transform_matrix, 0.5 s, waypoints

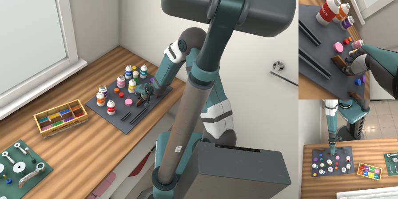R 465 285 42, 22 -16 -96, 57 82 0, 3, tips 15 38 125, 24 55 126, 6 56 125. Base. Camera -402 282 1013, 67 -3 -75, 8 -99 11
matrix: -0.790 0.571 0.223 0.465 0.549 0.821 -0.158 0.285 -0.273 -0.003 -0.962 0.042; gripper: 0.003; thumb: 0.015 0.038 0.125; index: 0.024 0.055 0.126; middle: 0.006 0.056 0.125
base: 0.000 0.000 0.000

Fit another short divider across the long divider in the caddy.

matrix: -0.790 0.571 0.223 0.465 0.549 0.821 -0.158 0.285 -0.274 -0.002 -0.962 0.065; gripper: 0.001; thumb: 0.015 0.041 0.124; index: 0.023 0.054 0.126; middle: 0.006 0.056 0.124
